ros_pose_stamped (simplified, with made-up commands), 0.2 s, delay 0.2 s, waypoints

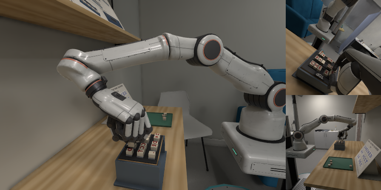R 560 293 119, -6 -1 -100, -100 1 6, 4, tips 24 48 155, 25 83 157, 9 64 89, -14 61 80, -31 59 72. Base. Camera 418 679 379, 24 -94 -24, -97 -24 -3
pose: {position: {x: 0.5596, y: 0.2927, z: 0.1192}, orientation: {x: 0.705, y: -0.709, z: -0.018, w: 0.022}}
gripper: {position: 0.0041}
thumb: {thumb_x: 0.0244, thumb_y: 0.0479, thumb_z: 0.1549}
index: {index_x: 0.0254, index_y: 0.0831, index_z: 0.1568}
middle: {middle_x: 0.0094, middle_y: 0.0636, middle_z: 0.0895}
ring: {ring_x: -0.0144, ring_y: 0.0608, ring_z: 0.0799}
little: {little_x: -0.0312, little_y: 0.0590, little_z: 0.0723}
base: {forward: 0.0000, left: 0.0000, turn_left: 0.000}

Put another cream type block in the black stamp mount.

pose: {position: {x: 0.5596, y: 0.2927, z: 0.1152}, orientation: {x: 0.704, y: -0.710, z: -0.005, w: 0.025}}
gripper: {position: 0.0013}
thumb: {thumb_x: 0.0254, thumb_y: 0.0559, thumb_z: 0.1515}
index: {index_x: 0.0268, index_y: 0.0752, index_z: 0.1529}
middle: {middle_x: 0.0093, middle_y: 0.0632, middle_z: 0.0901}
ring: {ring_x: -0.0149, ring_y: 0.0606, ring_z: 0.0802}
little: {little_x: -0.0306, little_y: 0.0590, little_z: 0.0723}
base: {forward: 0.0002, left: 0.0000, turn_left: 0.000}
